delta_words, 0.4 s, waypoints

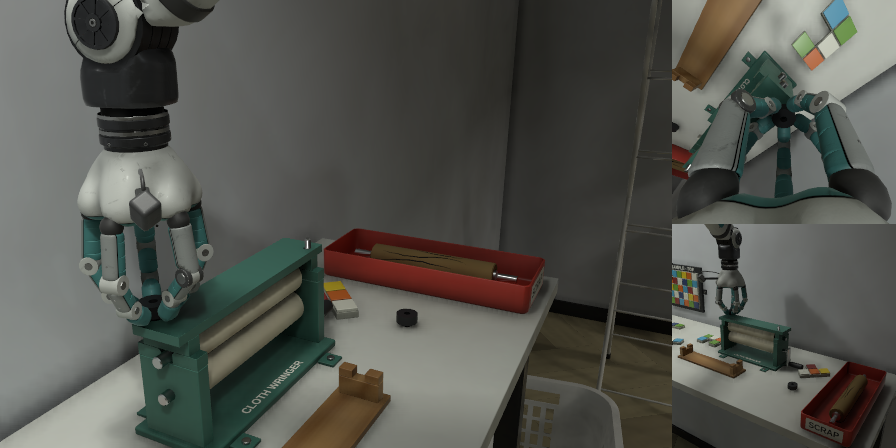R -174 258 547, 0 100 0, -82 0 58, 23, tips 0 -19 145, 19 -7 146, 11 15 145, -12 16 146, -19 -6 145. Camera 409, 0 32 95, 100 0 0

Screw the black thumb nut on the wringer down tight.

R right 1 up 1 away 1 cw 47 close 15t500511494i482508488m490487490r512484488l518502490
